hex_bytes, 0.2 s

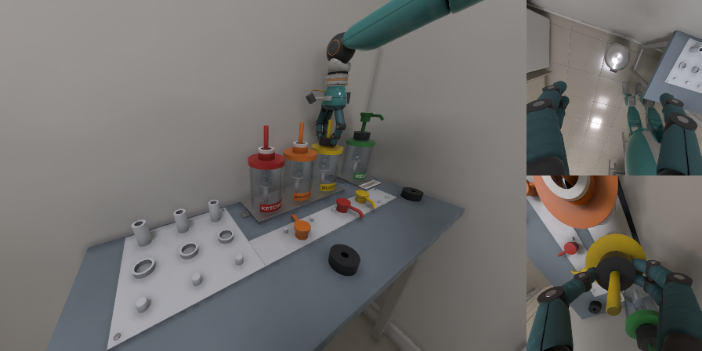R 207 118 554, 1 100 -3, -17 3 99, 44, tips 0 -30 145, 12 31 146, -12 31 146. L -475 -73 -24, 0 100 0, 71 0 70, 126, tips 0 75 145, 12 -74 147, -12 -74 147. Base. Head -45 24. Camera 296, 0 41 91, 100 0 0

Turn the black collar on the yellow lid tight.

8098078027FB80DC71C418007258878008BF8518008B184C800800800800800800000800800800800800800800800800800800800800800
